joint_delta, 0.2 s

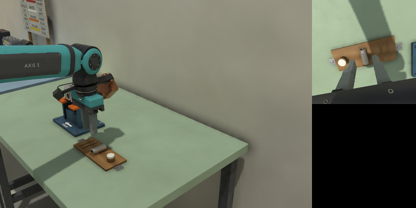R joints -38 -6 107 0 79 14, 474 329 102, -1 0 -100, -41 91 1, 34. Camera 403 -574 571, 28 87 -40, 95 -31 -1

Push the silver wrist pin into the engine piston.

R503501533497465498500
